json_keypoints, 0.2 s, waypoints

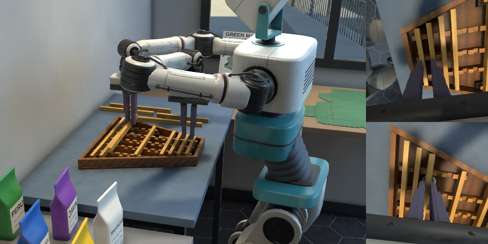R 522 60 919, 0 -1 -100, -98 -19 0, 10. L 290 90 924, 0 0 -100, 98 19 0, 16. Base. Camera -285 1523 1617, 35 -85 -39, -92 -39 2
{"right": {"points": [522.4, 60.6, 1038.9, 536.6, 62.6, 918.9, 507.3, 56.9, 919.0]}, "left": {"points": [289.6, 90.1, 1043.9, 307.2, 93.4, 923.9, 272.0, 86.6, 923.9]}, "base": [0.0, 0.0, 0.000]}

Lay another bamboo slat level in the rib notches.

{"right": {"points": [523.2, 61.6, 1029.9, 532.4, 63.7, 909.9, 512.8, 59.9, 910.0]}, "left": {"points": [289.7, 89.9, 1043.9, 307.3, 93.1, 923.9, 272.0, 86.3, 923.9]}, "base": [0.0, 0.1, 0.000]}
